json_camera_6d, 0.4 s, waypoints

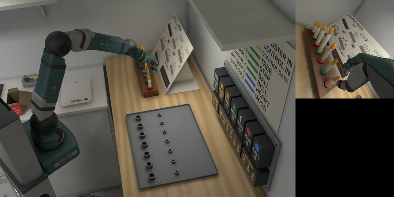R 7 -134 1709, 8 77 64, 76 -46 46, 27, tips 15 26 124, 24 68 126, 6 68 125. Base. Camera 1131, -7 -77 -64
{"arm": {"position": [0.007, -0.134, 1.709], "rotation": [-0.649, -0.449, 0.615, 0.757, -0.461, 0.462], "gripper": 0.027, "thumb": [0.015, 0.026, 0.124], "index": [0.024, 0.068, 0.126], "middle": [0.006, 0.068, 0.125]}, "base": [0.000, 0.000, 0.000]}

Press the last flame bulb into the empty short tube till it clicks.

{"arm": {"position": [-0.015, -0.138, 1.630], "rotation": [-0.600, -0.481, 0.639, 0.797, -0.430, 0.425], "gripper": 0.050, "thumb": [0.015, 0.015, 0.124], "index": [0.024, 0.079, 0.126], "middle": [0.007, 0.080, 0.125]}, "base": [0.000, 0.000, 0.000]}
